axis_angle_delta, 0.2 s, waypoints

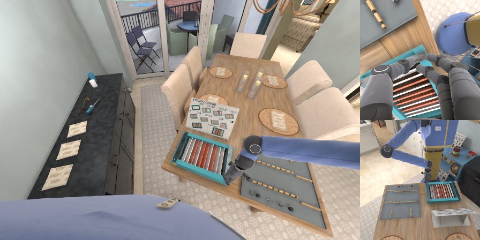R 469 -194 124, 0 -1 -100, -87 50 0, 14, tips 0 -24 176, 15 26 178, -15 1 174. Base. Camera 130 21 975, 61 23 -76, 35 -94 0

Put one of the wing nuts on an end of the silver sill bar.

position: 0.0 0.8 -1.2; rotation: 0.59 0.25 -0.77 0.9; gripper: 0.0; thumb: 0.0 0.8 -0.3; index: 0.0 -1.3 -0.4; middle: 0.0 0.0 0.0
base: 0.0 0.0 0.0
